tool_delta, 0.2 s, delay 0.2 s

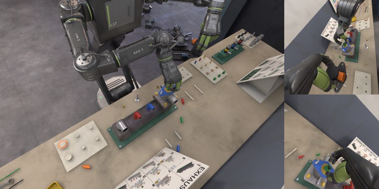R 170 592 427, -1 100 0, 59 1 -81, 32, tips 15 24 124, 24 71 125, 7 71 125, -10 40 65, -22 39 59. L 311 487 602, 1 100 0, 15 0 99, 45, tips 16 -15 124, 24 -75 125, 7 -75 125, -10 -43 56, -22 -42 51. Base. Camera 821, 5 85 53, 100 -6 0

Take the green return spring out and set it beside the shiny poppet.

R500500513500500500503t500498500i500500500m501501500r500500501l500500500 L500500499500500500486t502473494i498513497m500514496r500500500l500500500
